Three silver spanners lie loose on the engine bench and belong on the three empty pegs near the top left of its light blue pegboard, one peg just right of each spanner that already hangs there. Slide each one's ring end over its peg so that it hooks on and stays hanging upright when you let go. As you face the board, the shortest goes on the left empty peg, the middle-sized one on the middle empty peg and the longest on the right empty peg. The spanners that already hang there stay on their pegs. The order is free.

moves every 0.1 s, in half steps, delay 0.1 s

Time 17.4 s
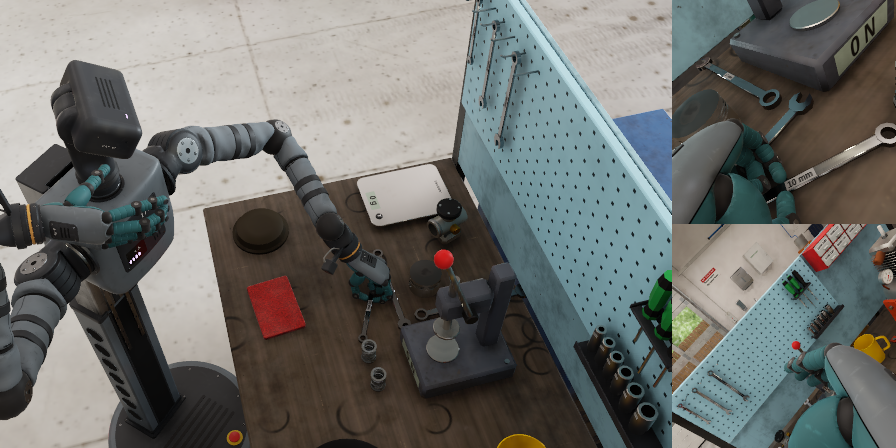C550 R422706441554518582583504444096t515488623i521606624m504606625r487607622l472604602e372754381 L516867495496598480402499518002t518466606i519442607m506457574r490460566l479461560e460802566

L497502501i500503499m500500497r500500497
Lt500498500m500500497r500500497l501500498
Lm500500497l501499498
Lm500500497r500500497l501499498
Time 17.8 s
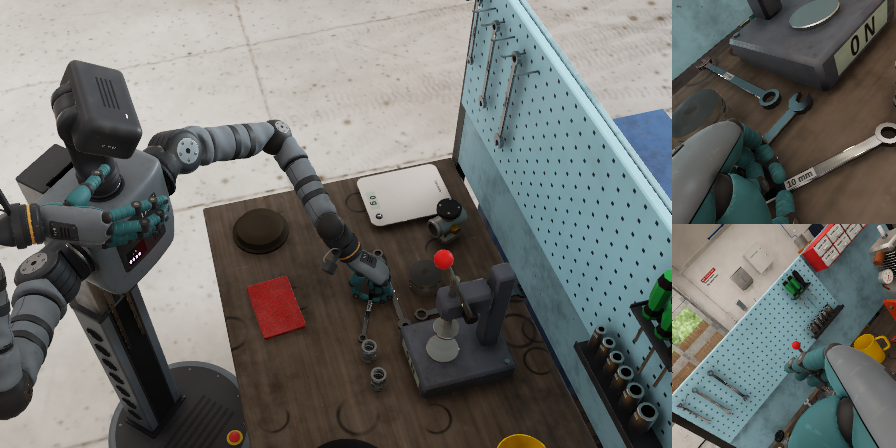C550 R422706441554518582583504444096t515488623i521606624m504606625r487607622l472604602e372754381 L516867495496598480402499518001t518465605i519443607m507457570r490460562l479461556e460802566

Lt500497499i500503499m500500497r500500497l500500498
hold
L497500501m500500497r500499498l500499498
L497496501
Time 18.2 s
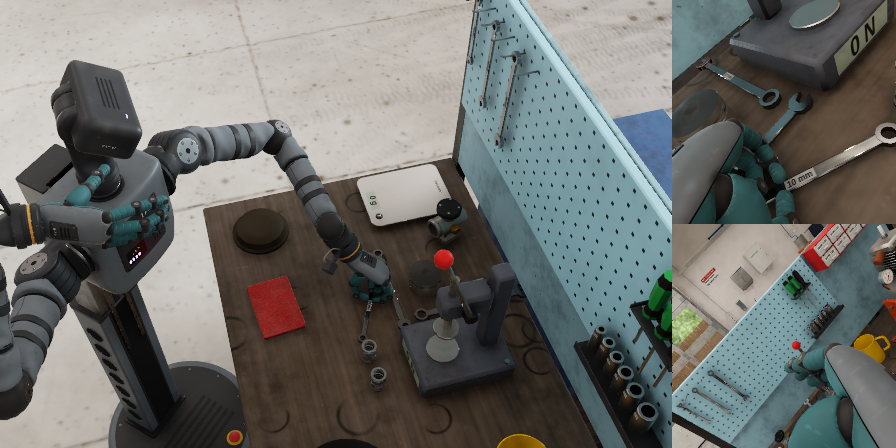C550 R422706441554518582583504444096t515488623i521606624m504606625r487607622l472604602e372754381 L516867495495598480402499518000t518465605i519443607m507457566r490459559l479460553e460802566

L497488501
L497478501i501504499m500499499r499499499
L498470499m500499500
L498462499t501499500i500501500m500499501r500499501l500500501
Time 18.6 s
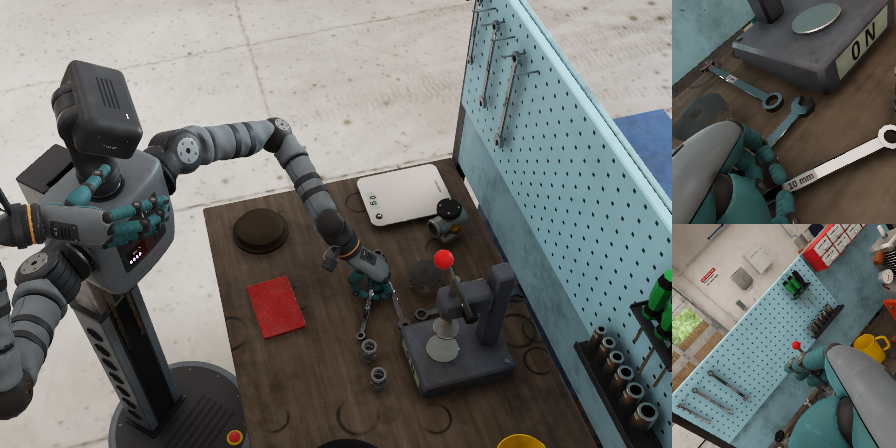C550 R422706441554518582583504444096t515488623i521606624m504606625r487607622l472604602e372754381 L516863495495598480402499518000t517465606i519444607m507456564r490458558l479459552e461800567

L497460501m500500502r500500502l500501501
L499466502m500501503l500501502
L497478501t500497499i500502500
L498490499r500500501
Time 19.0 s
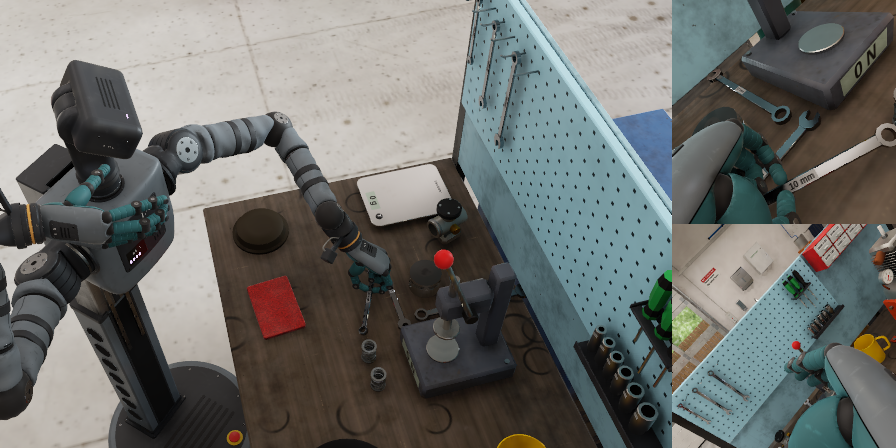C550 R422706441554518582583504444096t515488623i521606624m504606625r487607622l472604602e372754381 L516856495495598480402499518000t518465606i519444607m507457567r490458560l478460554e461797568

hold
Lt501496498i501503498m500499499r500500499l501500499
Li501504498
L497490501t501495498m500499498r500499498
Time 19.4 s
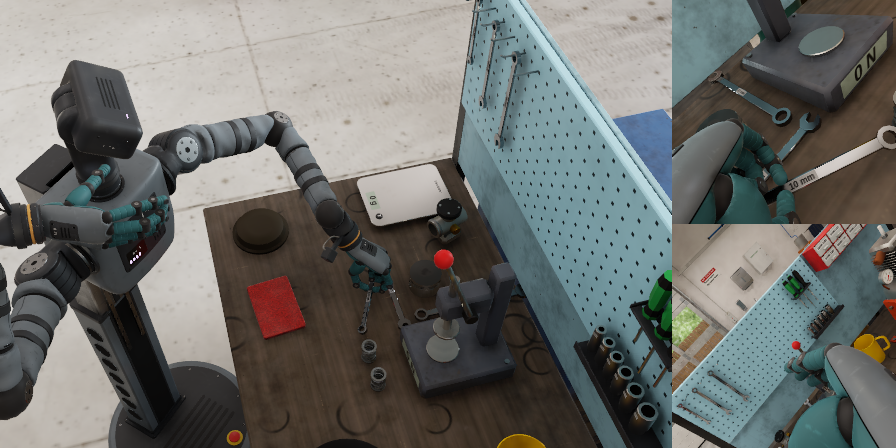C550 R422706441554518582583504444096t515488623i521606624m504606625r487607622l472604602e372754381 L516856495495598480402499518000t518465606i519444607m507456567r490458559l479460554e461797568

L497478501l500499499
L499456502497498496500i500503499l500499499
L500430500491494495500t500495497m500500499r500500499
L501414503488488493500
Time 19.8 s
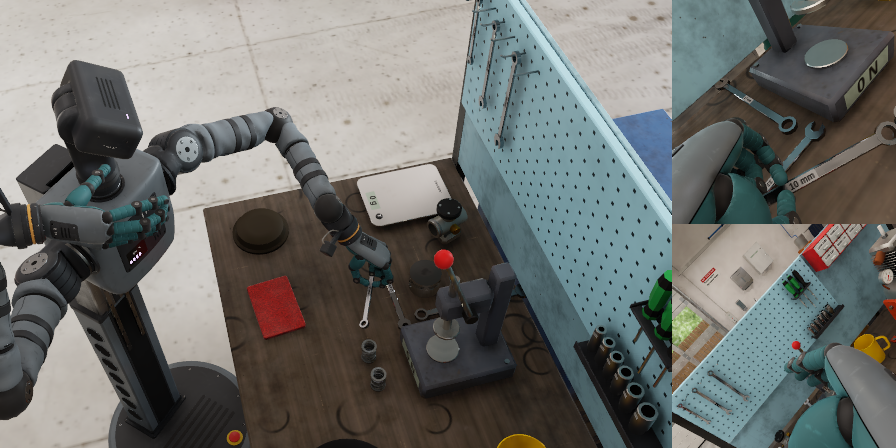C550 R422706441554518582583504444096t515488623i521606624m504606625r487607622l472604602e372754381 L516847495498597477401502516000t518465607i519444607m507455565r490458558l478459553e461794570

L503408504482484488500
L504408505476480485500
L503410506474478486500
L507412508474476486500
